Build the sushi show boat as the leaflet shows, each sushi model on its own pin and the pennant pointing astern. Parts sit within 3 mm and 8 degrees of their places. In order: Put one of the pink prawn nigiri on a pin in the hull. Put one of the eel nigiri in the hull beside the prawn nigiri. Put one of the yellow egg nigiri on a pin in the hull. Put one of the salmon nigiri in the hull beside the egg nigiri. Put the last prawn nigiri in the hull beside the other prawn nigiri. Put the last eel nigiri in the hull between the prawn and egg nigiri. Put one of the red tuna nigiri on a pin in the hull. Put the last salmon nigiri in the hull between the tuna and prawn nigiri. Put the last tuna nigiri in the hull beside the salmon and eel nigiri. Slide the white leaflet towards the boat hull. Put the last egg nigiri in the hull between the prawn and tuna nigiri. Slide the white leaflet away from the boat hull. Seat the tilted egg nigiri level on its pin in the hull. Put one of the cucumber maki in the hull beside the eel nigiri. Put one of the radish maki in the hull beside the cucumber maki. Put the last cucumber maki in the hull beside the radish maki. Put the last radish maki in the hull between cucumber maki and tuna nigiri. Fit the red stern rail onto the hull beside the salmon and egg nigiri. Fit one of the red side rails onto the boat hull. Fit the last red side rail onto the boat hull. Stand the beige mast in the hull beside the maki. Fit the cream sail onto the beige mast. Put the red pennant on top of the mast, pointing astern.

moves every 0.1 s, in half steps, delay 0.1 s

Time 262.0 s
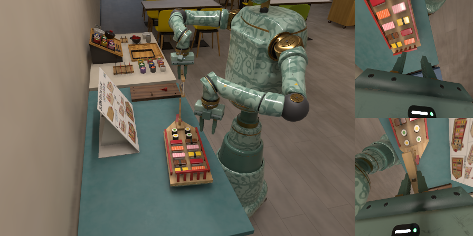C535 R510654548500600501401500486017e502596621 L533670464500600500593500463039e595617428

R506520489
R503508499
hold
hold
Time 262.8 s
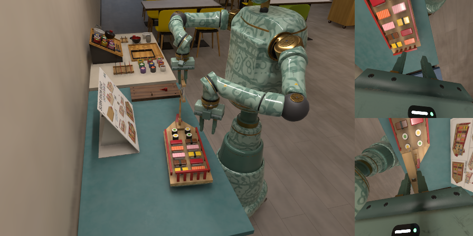C535 R508658547500600500401500486017e502598620 L533670464500600500593500463039e596617428

R492506499
hold
R500500500
hold
hold
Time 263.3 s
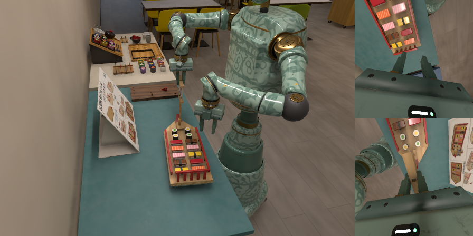C535 R506659547499600500401499486017e502599620 L533670464500600500593500463039e596617428

R502502501
R502508501
R502510501
R500510500
R500510500
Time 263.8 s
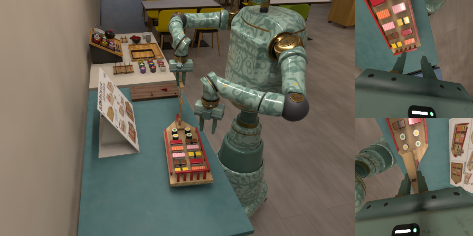C535 R507660547499600500401499486017e502600620 L533670464500600500593500463039e596617428

R500510500
hold
hold
hold
